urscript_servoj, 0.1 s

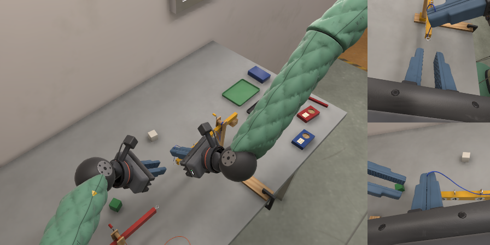R joints 138 21 -128 131 -134 65 -58, 696 17 237, 88 9 -47, 10 -99 0, 0. L joints 117 49 -115 110 -27 48 -67, 706 78 218, -13 -79 -60, -99 16 0, 18. Torso joints 516. Camera 338 392 939, 44 -50 -74, -76 -66 0
servoj([2.4044, 0.3585, -2.2356, 2.2866, -2.3371, 1.1374, -1.0206]) # right
rq_move(255) # right
servoj([2.0429, 0.8562, -2.0121, 1.9204, -0.4708, 0.8293, -1.1646]) # left
rq_move(213) # left
set_torso([0.516])

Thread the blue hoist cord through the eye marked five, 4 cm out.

servoj([2.4043, 0.3614, -2.2366, 2.2920, -2.3402, 1.1399, -1.0183]) # right
servoj([2.0331, 0.8514, -2.0127, 1.9226, -0.4760, 0.8181, -1.1662]) # left
